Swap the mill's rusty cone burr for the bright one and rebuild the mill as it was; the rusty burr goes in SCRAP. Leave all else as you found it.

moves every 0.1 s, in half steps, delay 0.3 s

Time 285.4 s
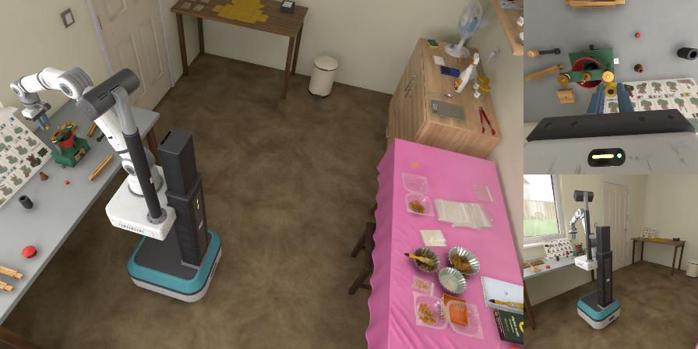C550 R259793552500600500473500404020e338701516

R503524518
hold
R500500500
hold
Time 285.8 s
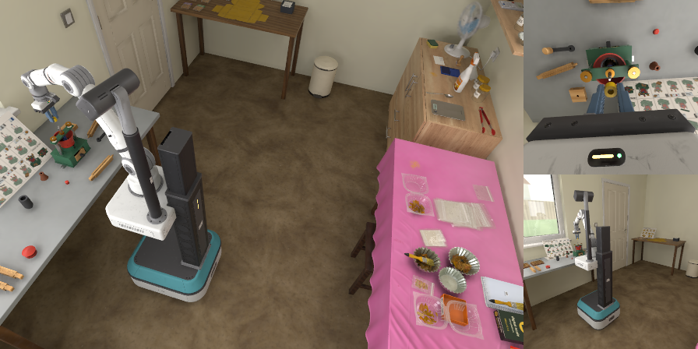C550 R261796566501600500473500404020e336704524

R500504500
R502516499
R502530499
R502546499
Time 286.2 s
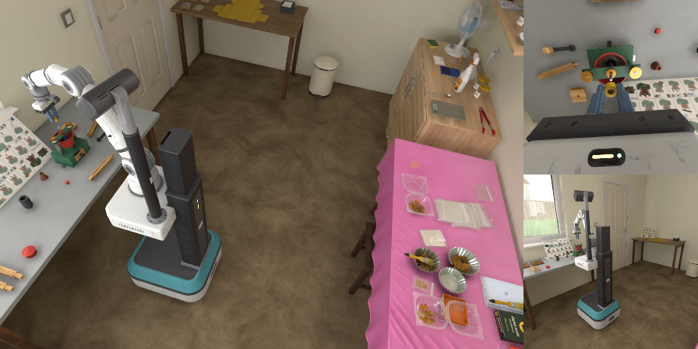C550 R261796567501600500473500404020e336704524

R500552500
R500542500
R502528499
R500512500
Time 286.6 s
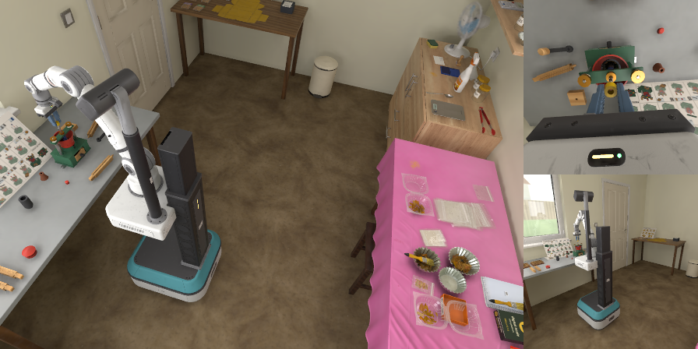C550 R261804566501600500473500404020e335705525

R500504500
hold
hold
R503502498502500509500
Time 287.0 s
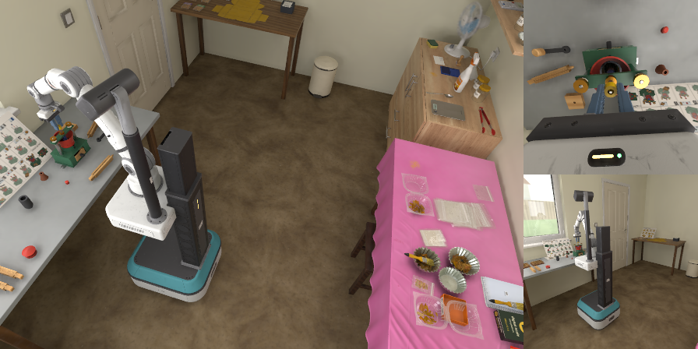C550 R261809566501600500473500404020e332707526

R506508498505500516500
R506510498
R504512499
R504516499499500498500
R504516499499500498500
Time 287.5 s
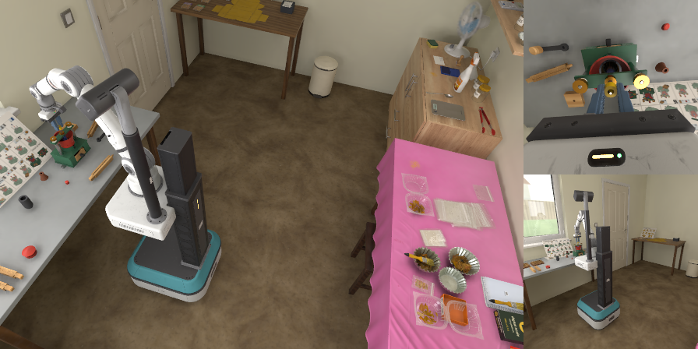C550 R261810566494600502473500404020e335705525

R502514499497500490500
R500514500495500484500
R500512500496500488500
R500502500499500496500
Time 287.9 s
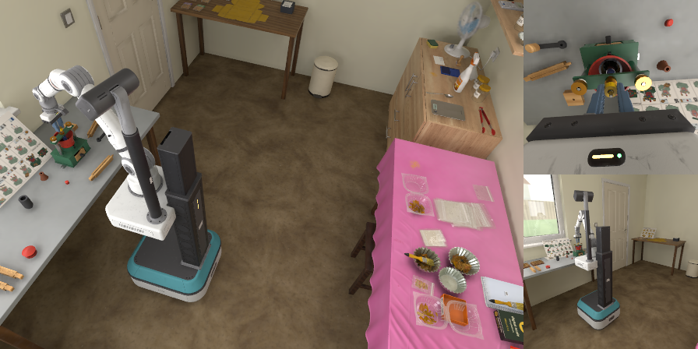C550 R261812566492600502473500404020e335705525

R502498499
hold
R500502500
R500506500
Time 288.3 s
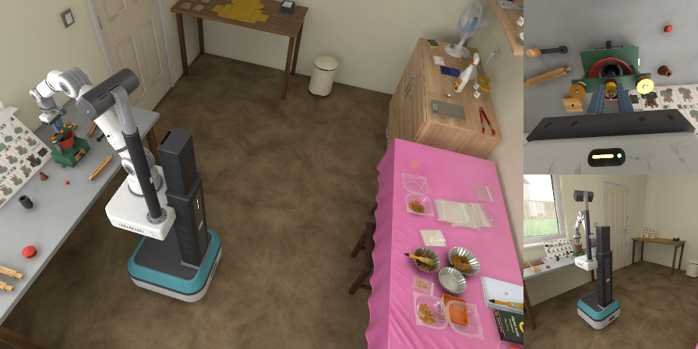C550 R261814566500600500473500404020e331708527

R500512500
hold
hold
R501504502500500500516
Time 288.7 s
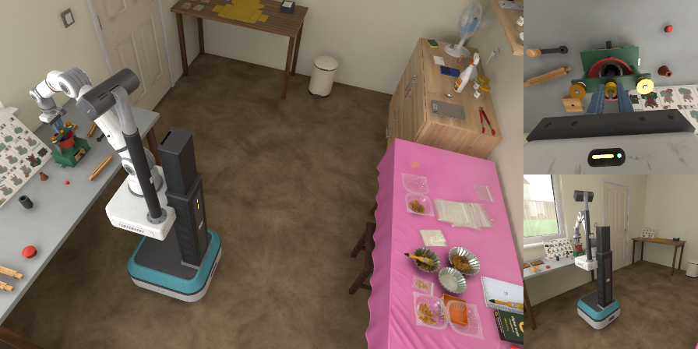C550 R261815566500600500473500404020e331708527

hold
hold
R498502501
hold
hold
